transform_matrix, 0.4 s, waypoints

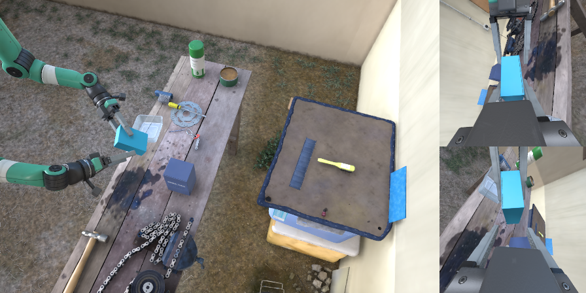R 335 -114 834, 70 50 -51, 64 -14 75, 63. L 332 -30 839, 48 -79 -37, -62 -2 -78, 37. Base. Camera 604 -663 1788, 5 50 -86, 99 -11 0
right matrix: -0.303 0.645 0.702 0.335 0.856 -0.139 0.498 -0.114 0.418 0.752 -0.510 0.834; gripper: 0.063
left matrix: -0.613 -0.625 0.483 0.332 -0.607 -0.018 -0.794 -0.030 0.505 -0.781 -0.368 0.839; gripper: 0.037
base: 0.000 0.000 0.000

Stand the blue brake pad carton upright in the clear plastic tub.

right matrix: -0.030 0.729 0.684 0.370 0.800 -0.393 0.454 -0.132 0.600 0.560 -0.571 0.818
left matrix: -0.335 -0.715 0.613 0.342 -0.666 -0.281 -0.691 -0.007 0.666 -0.640 -0.382 0.853; gripper: 0.033
